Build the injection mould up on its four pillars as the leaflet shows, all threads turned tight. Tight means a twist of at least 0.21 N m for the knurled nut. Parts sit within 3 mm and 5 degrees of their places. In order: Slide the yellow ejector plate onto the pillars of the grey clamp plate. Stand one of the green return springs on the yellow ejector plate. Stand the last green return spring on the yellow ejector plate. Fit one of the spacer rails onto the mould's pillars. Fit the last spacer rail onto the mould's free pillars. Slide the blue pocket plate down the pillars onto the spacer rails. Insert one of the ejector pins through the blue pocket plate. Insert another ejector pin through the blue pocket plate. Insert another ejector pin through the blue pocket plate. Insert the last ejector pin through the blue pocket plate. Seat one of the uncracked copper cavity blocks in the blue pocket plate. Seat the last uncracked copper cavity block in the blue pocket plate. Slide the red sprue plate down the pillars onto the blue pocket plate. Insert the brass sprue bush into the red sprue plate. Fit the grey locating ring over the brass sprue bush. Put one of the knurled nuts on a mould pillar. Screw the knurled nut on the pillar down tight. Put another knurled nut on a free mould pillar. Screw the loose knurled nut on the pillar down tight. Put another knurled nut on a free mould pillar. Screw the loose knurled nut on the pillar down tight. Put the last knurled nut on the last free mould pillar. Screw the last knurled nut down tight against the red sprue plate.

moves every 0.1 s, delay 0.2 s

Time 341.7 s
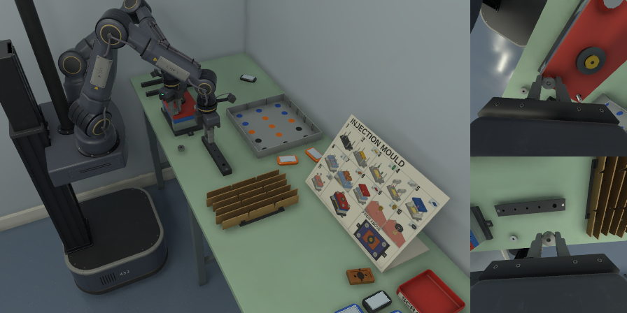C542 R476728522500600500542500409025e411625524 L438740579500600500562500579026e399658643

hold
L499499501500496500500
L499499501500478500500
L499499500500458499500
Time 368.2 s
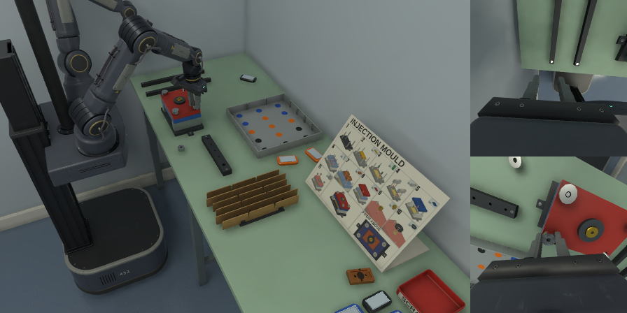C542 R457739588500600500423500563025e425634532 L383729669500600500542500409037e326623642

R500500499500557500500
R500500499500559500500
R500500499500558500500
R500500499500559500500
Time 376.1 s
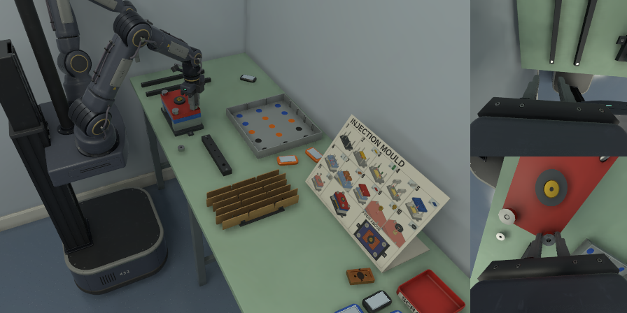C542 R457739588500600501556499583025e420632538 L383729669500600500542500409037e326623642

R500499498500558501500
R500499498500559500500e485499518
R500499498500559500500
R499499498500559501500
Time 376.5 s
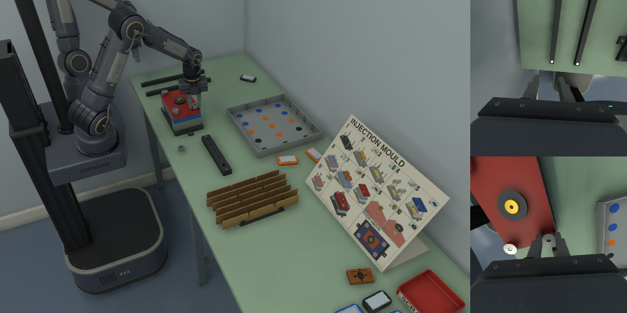C542 R457739588500600501599500513025e415631544 L382729669500600500542500409037e326623642

R499499498500558501500
R499499498500558501500e485502520
R499500498500559501500
R499500498500559501500
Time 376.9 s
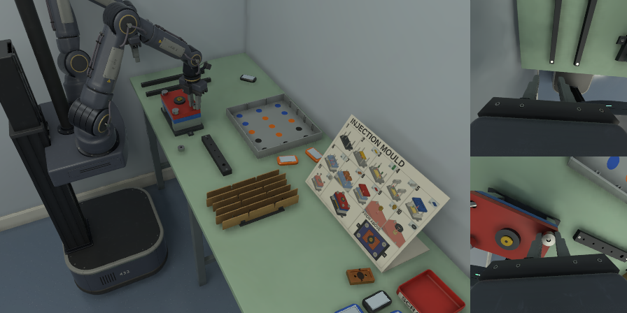C542 R457740588500600501575500434025e409630551 L383729669500600500542500409037e326623642

R499500498500559501500
R499500498500558501500
R499500498500559501500e484508523
R499500499500558500500
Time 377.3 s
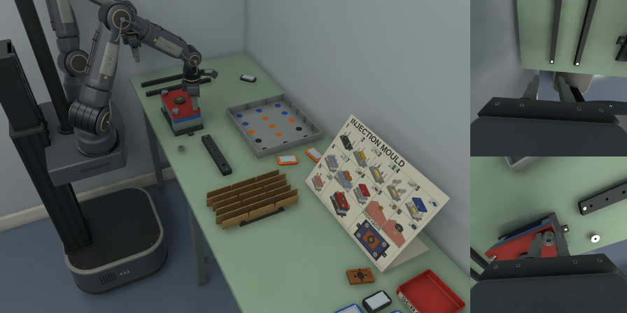C542 R457740588500600500500500400025e402632560 L383729669500600500542500409037e326623642

R499500499500558500500
R499500499500557500500
R499500499500559500500
R499499499500546500500
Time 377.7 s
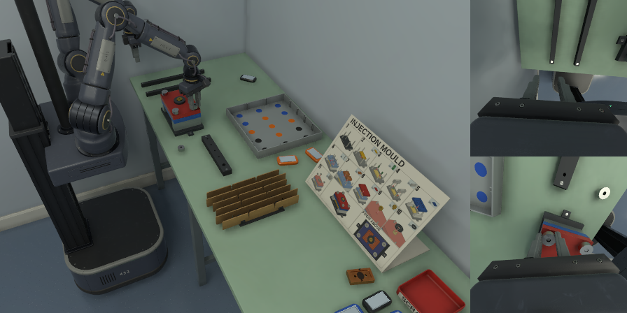C542 R457740587500600500425500433025e396635569 L383729669500600500542500409037e326623642

R499499499500524500500
hold
hold
R500499499500500500512
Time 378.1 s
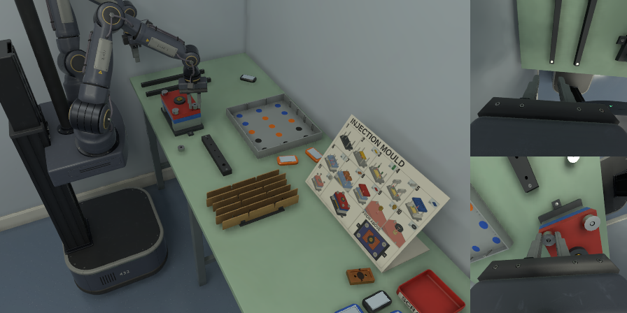C542 R457740587500600500401500490025e392639575 L383729669500600500542500409037e326623642

hold
hold
hold
R499500499500496500500
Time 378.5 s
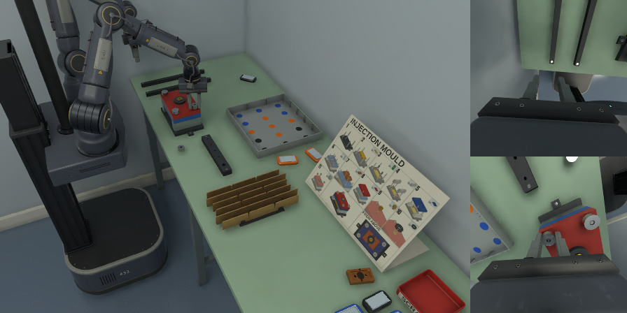C542 R457740587500600500400500491032e392639575 L382729669500600500542500409037e326623642

R499500499500476500500e505496494
R499500498500455500500
R500500498500444500500
R500499499500442500500
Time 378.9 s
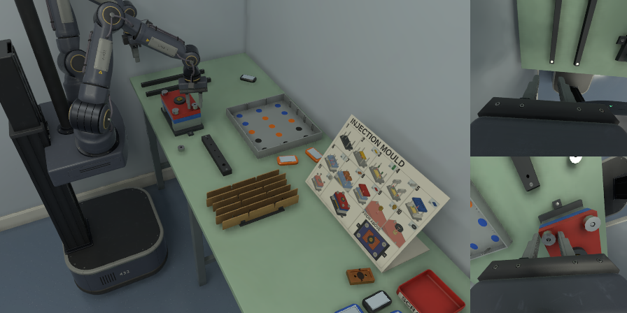C542 R457740588500600500403500477037e392639574 L382729669500600500542500409037e326623642

R500499499500440500500e515491479
R499499499500442500500
R499499499500443500500
R499499499500441500500
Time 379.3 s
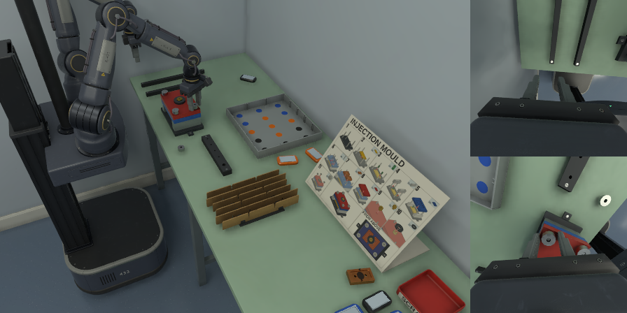C542 R457740588500600500452500413037e398634565 L383729669500600500542500409037e326623642

R500499499500441500500
R500499499500442500500e515497483
R500499499500442500500
R499500499500441500500
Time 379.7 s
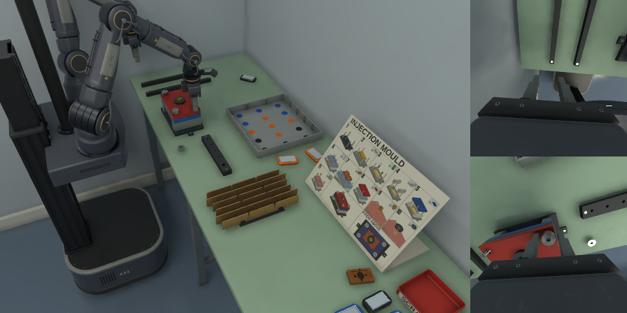C542 R457740588500600500533500405037e405631556 L383729669500600500542500409037e326623642

R499500499500442500500
R499499499500442500500
R499499499500442500500e513501485
R500499499501442500500
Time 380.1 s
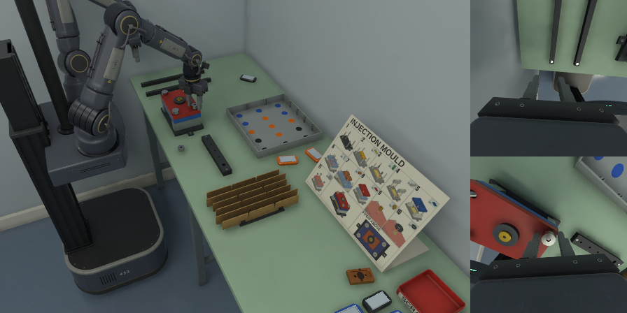C542 R457740588500600500592500461037e411630549 L383729669500600500542500409037e326623642

R499500499500441500500
R500500498500443500500
R499499499500442500500e511503488
R500499499501442500500
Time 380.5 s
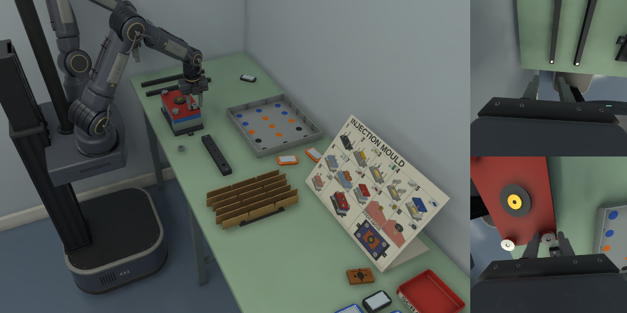C542 R457740588500600500590500544037e417631542 L383729669500600500542500409037e326623642

R499499499500442500500 L499499499
R499500499500442499500
R499500500501441499500
R500500499501442500500
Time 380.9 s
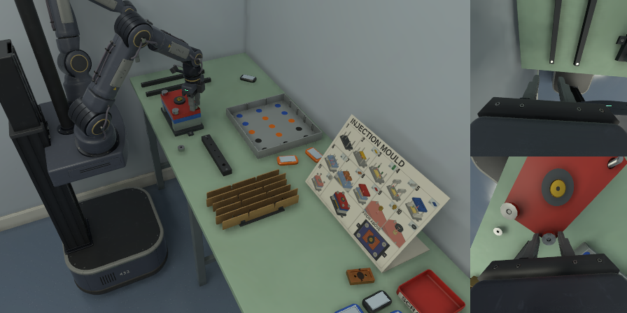C542 R457740587500600500528500596037e422633536 L383729669500600500542500409037e326623642

R500499499500441500500e511506490
R499499499500446500463
R499499499500465500500
R499500499500486500500
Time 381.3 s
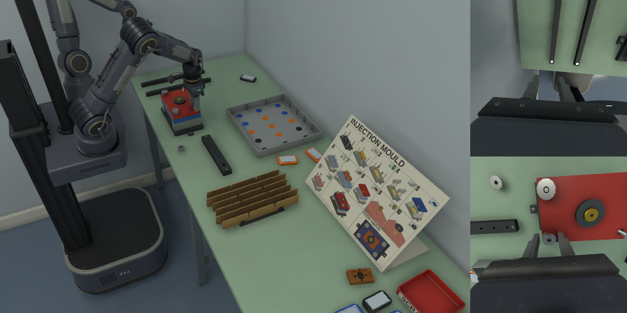C542 R457740587500600500446500584037e427635531 L383729669500600500542500409037e326623642

hold
hold
R500499499500500500500
R500499499500504500500
